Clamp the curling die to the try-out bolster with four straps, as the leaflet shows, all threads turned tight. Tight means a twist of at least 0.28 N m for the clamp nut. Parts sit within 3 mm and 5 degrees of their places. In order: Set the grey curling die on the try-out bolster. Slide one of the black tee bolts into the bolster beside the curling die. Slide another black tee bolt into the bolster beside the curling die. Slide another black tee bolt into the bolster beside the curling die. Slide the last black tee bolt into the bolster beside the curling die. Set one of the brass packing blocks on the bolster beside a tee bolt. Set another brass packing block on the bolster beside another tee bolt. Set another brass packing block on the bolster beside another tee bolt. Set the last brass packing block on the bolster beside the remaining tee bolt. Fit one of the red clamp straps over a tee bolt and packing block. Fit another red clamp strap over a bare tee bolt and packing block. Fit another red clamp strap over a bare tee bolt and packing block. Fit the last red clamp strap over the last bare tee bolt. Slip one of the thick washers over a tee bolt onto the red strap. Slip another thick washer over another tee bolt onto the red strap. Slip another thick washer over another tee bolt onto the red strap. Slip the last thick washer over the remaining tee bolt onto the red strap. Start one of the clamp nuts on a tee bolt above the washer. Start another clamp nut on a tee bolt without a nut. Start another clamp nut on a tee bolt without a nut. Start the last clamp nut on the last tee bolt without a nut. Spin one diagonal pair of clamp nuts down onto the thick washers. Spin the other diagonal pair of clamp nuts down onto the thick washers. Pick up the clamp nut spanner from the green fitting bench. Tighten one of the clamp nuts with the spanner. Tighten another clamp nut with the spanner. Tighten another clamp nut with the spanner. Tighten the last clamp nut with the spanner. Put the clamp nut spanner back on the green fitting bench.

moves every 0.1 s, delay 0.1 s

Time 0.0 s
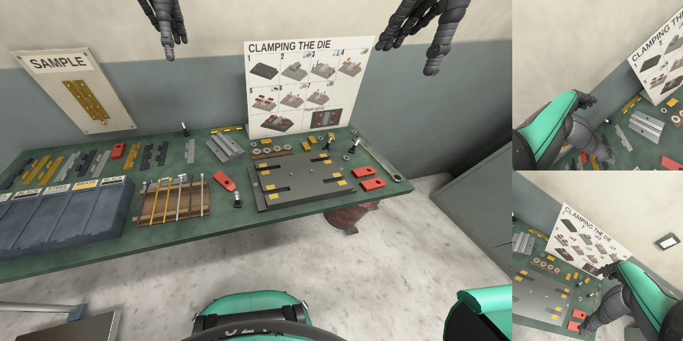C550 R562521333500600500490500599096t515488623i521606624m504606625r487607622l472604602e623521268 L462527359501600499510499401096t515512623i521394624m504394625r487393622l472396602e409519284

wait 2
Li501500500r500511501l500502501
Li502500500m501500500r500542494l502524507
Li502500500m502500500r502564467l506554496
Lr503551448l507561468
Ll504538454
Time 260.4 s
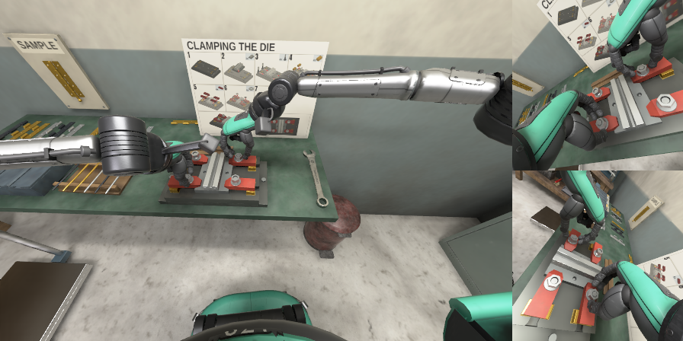C550 R490585341499600501403499525027t515526625i524568626m506568626r490540566l479539559e590523301 L460586320499600500521501402025t515474624i523433625m506433625r490460566l479460559e387526263

hold
R500500500500493500500t500506500i500495500m500495500e499511502 L501500499500492500500t500496500i500503500m500504500
R499500500500476500500m500494500e494532506 L501500500500475500500m500505500
R500501500500461500500t500506500i500494500m500494500 L501500500499459500500t500496500i500503500m500505500
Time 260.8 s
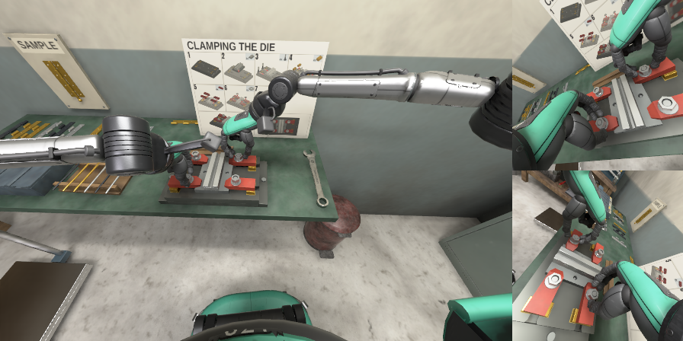C550 R490585341499600501402499518022t515528625i524565626m506565626r490540566l479539559e590524301 L461586320500600500529501404022t515472624i523435625m506435625r490460566l479460559e387526264

R501501501500452500500t500509497i500496498m500496498r500500499 L501500501499449500500t500496500i500503500m500503500
R500499501500452500500t501518493i499492497m499493496r500500497l500501498 L501499501500449500500t500498499i500501500m500502499e536500536
R499499499500485500500t500501500i500498500m500499500r500500501l500500501 L500500500500484501500t502486495i499506498m500507496r500500498l500500498
R499499499500526500500t500502500i499497500m500500501r500500501l500500501 L499499499500527501500t503474489i498511496m500514493r500500497
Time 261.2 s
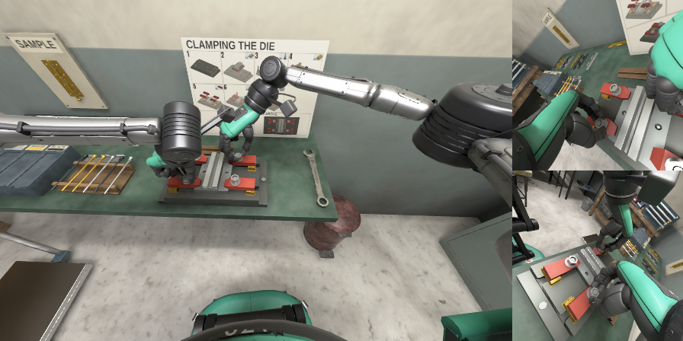C550 R490585341499600500410500457011t515535623i524563625m506560624r490540564l479539558e580536304 L461586320500600500581500442016t515468624i523438625m506437626r490460566l479460559e400526278

R501499498501546500500t501510497i498493498m500497499r500500499l500500499 L499499497500548500500t504468486i498514495m499517492l501500497e465496464
R500499497501548500500t503520492i498490496m500492496r500500497l501500497 L499498498501550500500t503469485i498514495m499518492r500500497
R499499499500545500500t503515495i499492497m500494497 L499498500501548500500t501470485i498515494m499519491r500500497l501499498
R499499500500542501500t503512497m500495499r500500497l501501497 L499499500500544500500t499473487i498515494m500518492l500500498
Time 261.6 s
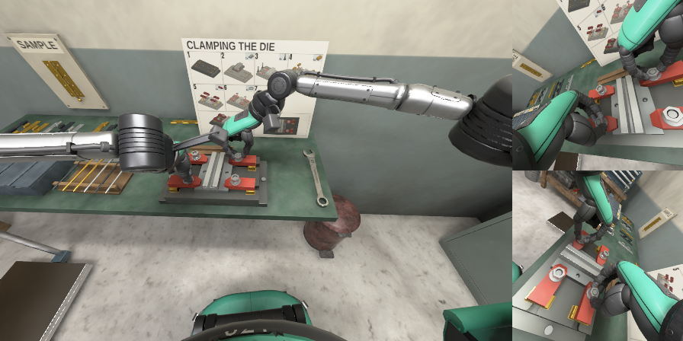C550 R490586341500600501402500518010t514535623i523562625m506559624r490540563l479539557e589531302 L460587320499600500531500405008t519463623i523440624m506439625r490460562l479460556e390525268

R499498499500541501500t504511497i499493498m500496499r500500497e500471497 L499499500500541499500t497478491i498512496m500514494r500500497l500500498e480503463
R499498498500541500500t504510497i499494498m500497499l500500498 L500498500500541499500t496482493i499508497m499512495l500500498
R499499499500543499500t504508498i499495499m500498499r500500497l500500498 L499499500501542499500t495487495i499506498m499509496r500499497l500499498
R499499500501545500500t504505498i499497499m500499499l500500498 L499499500501543499500t494490497i499504499m500507497l500499498
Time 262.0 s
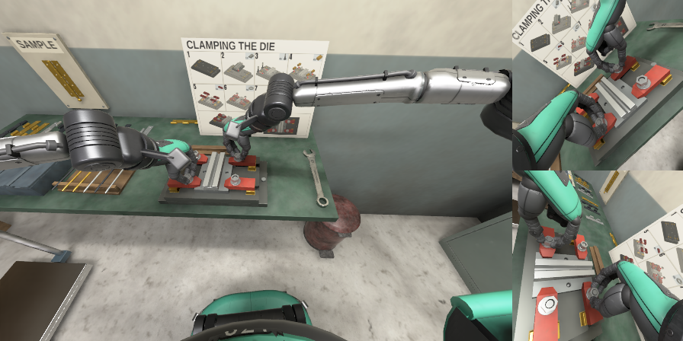C550 R491586340500600500428500570011t514534624i524562625m506559625r490540560l479540554e590521300 L460587320499600499471499404009t518464623i524440624m506439625r490460559l479460554e381527253

R499499500501548500500t503504499m500499500r500501498l500501498e470492510 L499499500500543499500t494493498i499502500m500506498r500499498l500499498
R498499500500550499500t503503499i499497499m499500500r500502499l500501500 L499499501500544499500t495494498i500501500m500506498r500499499
R498499500500552499500t503506499m500499500r500502500 L499499502500545499500t497494498m500505498r500499499l500499499
R498499500500553499500t503510498i499495499m500498499l500501500e452499510 L499499502500546499500t497495498i500499500
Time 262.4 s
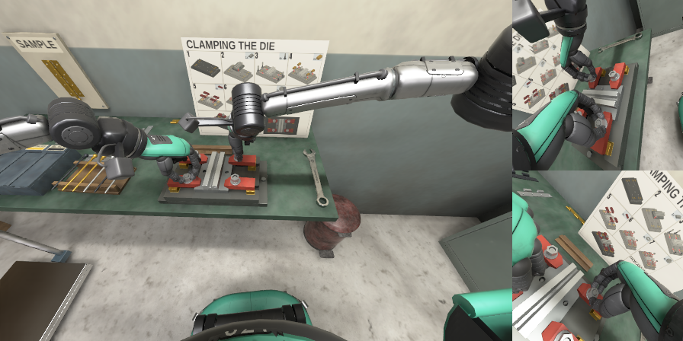C550 R490585340499600500489500599013t514533624i523562625m506559625r490541558l479540553e579518304 L460586320499600499420499440011t515466624i523441625m506438626r490459557l478459552e379528248

R499499501500554499500r499501499l500501499 L500499502500548499500t497496499r499499499
R499499501500555499500r499501498 L500499501500551499500t498494498r499499499e516501533
R499499501500556499500t504507498i500497499m500499500e450512503 L501500501500554499500t498491497i500502499m500507497r499498499
R499499501500553498500t504505499i500498499e454503498 L501499502500553500500t499489496i499503499
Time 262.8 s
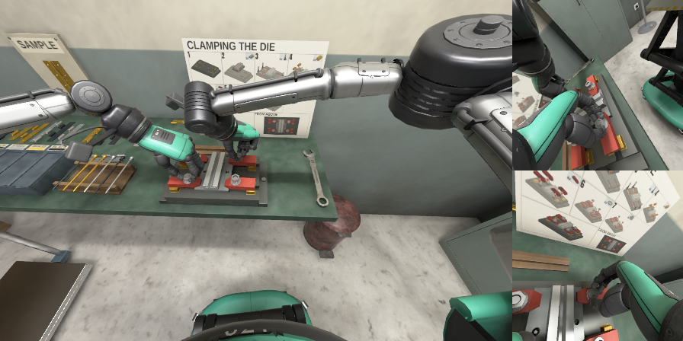C550 R490586341499600501562500578012t514533624i523561625m506559625r490543557l478542552e561520307 L460586320499600500400499506013t514467624i523440625m506438625r490458556l478458551e384529258

R499499501500535499500t504504499m499500500r500499501l501499501 L502499501499536500500t499488496i499504499m500508497r500499500
R499498501500515499500t503503499i500499500r500499503l501499502 L502499501499515500500t499486495m499509496
Rr500499504l501499503 Lt498485495i499505498
R500499500t502502500m501500500l500499503
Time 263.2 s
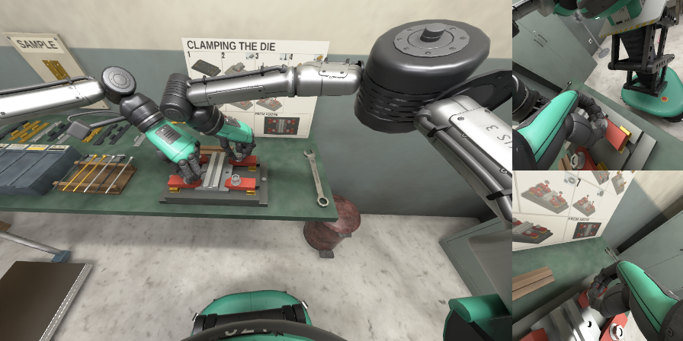C550 R490585341500600501589500546014t514532624i524562625m505560625r490542559l479541553e548522307 L460587320500600500411500547011t515466624i523441624m506439625r490457556l478458551e391530269

R500500500499497500500e501495499 L501499501500498500500t498489496i500503499m500507497
R500500500499480500500t500501500i500499500m500499500r500500499l500500499 L501499501500480500500t499496499i500501500m500503499
R500499501500459500500t500500499i500501500m499500500r500500498 L501499500500459500500t500501500i500499500m500499500
R500499500500447500500t500499500m499501500e540485499 L501499500500448500500t500501500i500498500
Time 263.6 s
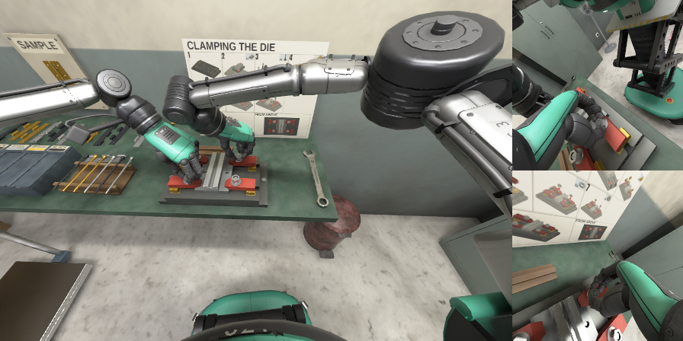C550 R490586341500600501579500562015t515532625i524563626m506561626r490541560l478540555e550520306 L460587320499600500404500529012t515467624i523441624m506438625r490457556l478458551e389530267

R501500499500445500500t500498500i500502500m500502500 L501499500500446500500t500501500i500497500m500498500
R501500500500446500500t500497500i500503500m500503500 L500499500501449499500t500502500i500497500m500498500
R501500500500447500500t500495500i500505500m500505500r500500501e548496492 L500499500501452499500t500503500i500497500m500497500e490494475
R501499500500448501500t500496500i500503500r500500502l500500502 L501500499500455499500
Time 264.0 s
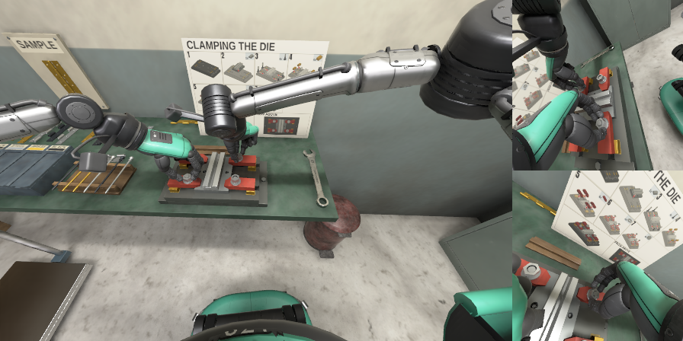C550 R490586341500600501511499599020t515529625i524565626m505564626r490541559l478540554e568516305 L460587320499600500410499456018t515470624i523437624m506436625r490457556l478458551e381529252

R501499500500449501500t500498500m501503500r500500503 L501499499500456500500m500498500r500501502l500501501
R501500500500452501500r500500503e536505489 L501500499500457500500
R501500501500455501500r500500503l501500502e524500491 L500500500500458500500t500501500i500499501m500499500r500500503l501502505e503503509
R501500501500458500500 L500500501500458500500i500498501r500500504l500501503
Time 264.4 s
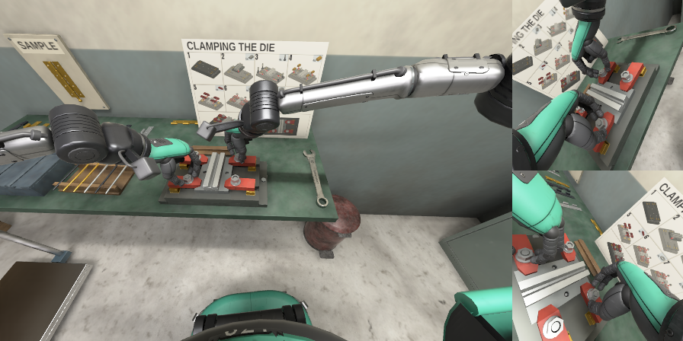C550 R490586340500600501442499582026t515526625i524568626m506567626r490541562l478540556e584517302 L460587320500600500453500412022t515472624i523435624m506433626r490458558l478459552e379528248

R500500501500460501500r500500502 L499500501500459500500t500502501r500500504l500500503
R500499502499461501500l500500502 L500498501500461501500r500500503l500500503
R501499502499465501500 L501500500500465501500i500499500r500502504l501500502
R500500501500478501500r500499501 L500500500500478501500r500502504
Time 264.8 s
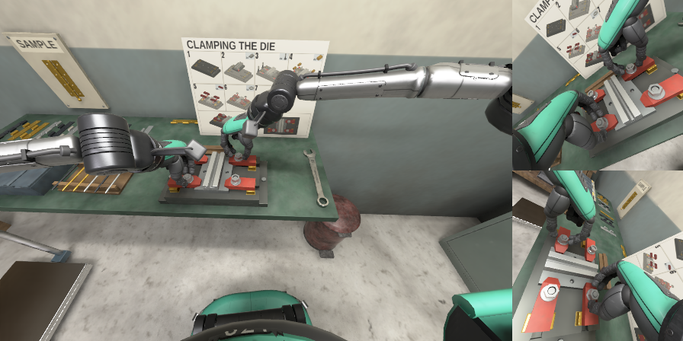C550 R490585341500600501407499537026t515526625i524568626m506568626r490541565l478540558e590520300 L460586320500600500508500400025t515474625i523434625m506433626r490458562l478460557e383528257

Rl501499501 Ll501500501
Rr500499501
Ll500500501
L500500500500500500500l500501501
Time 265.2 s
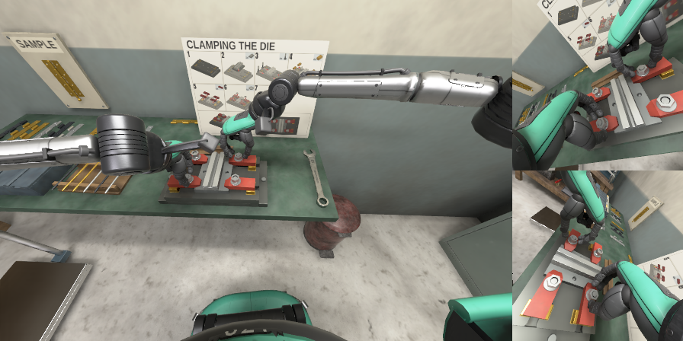C550 R490585341499600501403498525026t515526625i524568626m506568626r490540566l479539560e590524301 L460586320499600500521501402026t515474625i523433625m506433626r490460566l479460558e386528262

R501500500t500501500i500498500m500499500 Lt500497500m500501500l500501502
R501500500500489499500t500506500i500494500m500494500e498513502 L501500500500488500500t500493500i500505500m500505500e508495512
R500500500500471499500i500494500 L500500500499469500500
R500501501500457500500t500503500i500497500m500497500 L501500500499455500500i500505500m500505500
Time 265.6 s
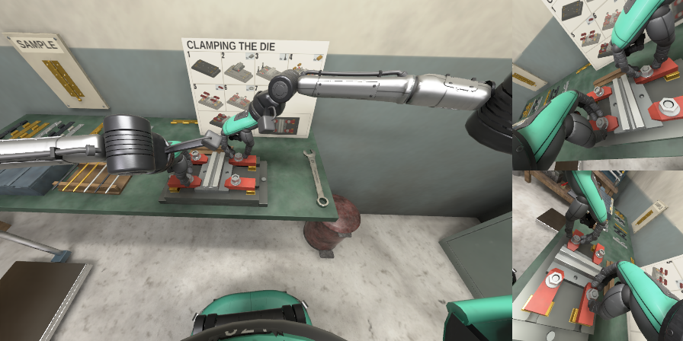C550 R490585341500600501401500514020t515529625i524564626m506564626r490540566l479539560e590526301 L460586320500600500533500406019t515470625i523435625m506436626r490460566l478461560e388527264

R500501501500449500500t501511497i499493498m500494498r500500499l500500499 L502500501500447500500t501495498i500501499m500502499l501500499e539498542
R500500500500459501500t502518494i498490497m500492496r500500497l500500497 L501500500500458501500t501489497i500503499m500505498r500500498l501500498
R499499500500498500500t501516495l501500497 L500499500500498501500t502488496i499504499m500506497r500500497l501500497e504494503
R500499499500534499500t500514496i499492498r500500497e525486492 L499499499500535500500t502487496i499506498m500507497e478494475
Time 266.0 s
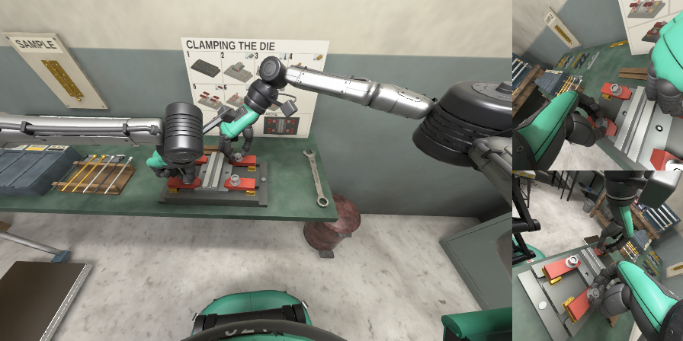C550 R490585340499600500409499458012t516533624i524560625m506561625r490540564l479539558e579535304 L461586320500600500580500440013t514466624i524437625m506438625r490460565l479461559e400526278

R500498499501547500500t500512496i499493498m500494498r500500497l501501497 L499498498500549500500t502491497i499505499m500505498r500500497l501500497
R499498499501546501500t500511496i499495498m500495498e521464489 L500499499500548500500t501491497i499505498r500500497
R499499500500543501500t500509498i499497499m499496499r500500497l500500498 L500499501500544500500t500490497i499506498l501500498
R500499500500540500500t501507498i499498499m499497499r500501497l500500498e501461493 L500499500501541499500t500488496i499507498m500505498r500500497l500500498
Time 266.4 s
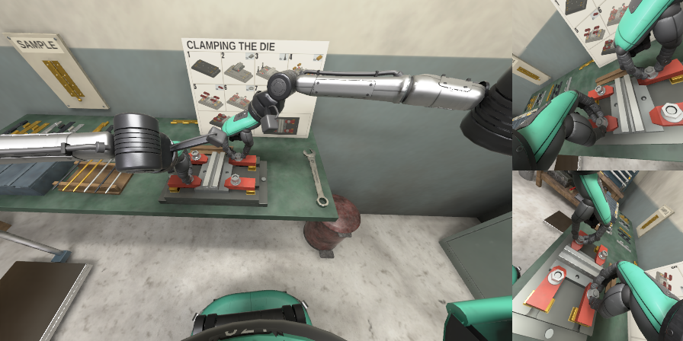C550 R490585341500600501402499520013t515532624i524560625m507561625r490540561l479540555e589526301 L460587320499600499527500404013t516466624i524437625m506439625r490460561l479461555e389525267

R500498500500538500500l500500498e492465496 L500499500501538499500t500489496i499506498l500500498
R500499499500538500500t501506498m500498499l500501498e486468497 L500498500500538499500t501487496i499507498m500505498r500499497l500500498
R500499500500540500500m500497499r500501499l500501499 L500499500500538500500l500499498
R500500500500542500500r500502499 L500499500501539500500t501486496r500499498
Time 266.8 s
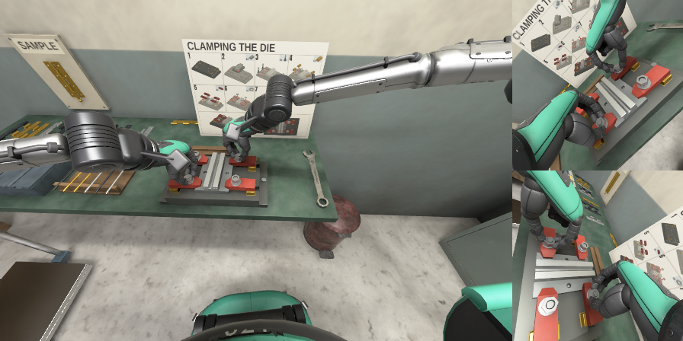C550 R491586340500600501427499569013t514532624i523560625m506562625r490541558l479540552e587512299 L460587320499600499471499404012t515466624i524437625m506439625r490460558l479461553e381527253

R499499501500546500500t501509498i500496499m500495498l500501500e472492507 L500498501500541500500t501487496r500499499
R499499500500549500500t501512496i499495498m500493497r499501499l500501499 L500499501500543499500t501488496i499506498r500499499l500499499
R499499500500551500500e458494508 L500499501500545499500t501489496
R500499500500553500500t502511497i499496499r500501499 L500499500500546500500t501490497i499505499m500504499r499499499l500499499
